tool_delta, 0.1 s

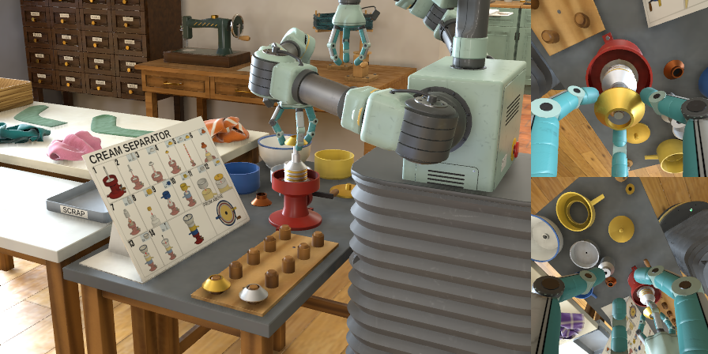R 224 293 1903, 0 100 0, -1 0 -100, 39, tips 0 -28 146, 24 14 146, -24 14 146. L 76 467 1689, 0 100 0, -93 0 36, 55, tips 0 35 146, 30 -18 147, -31 -18 147. Base. Camera 675, 0 32 95, 100 0 0

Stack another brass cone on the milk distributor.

R500500500500500500501t500500500i501500500m500500500 L500500525500500500485t500498500i497501499m503501499 B500500500
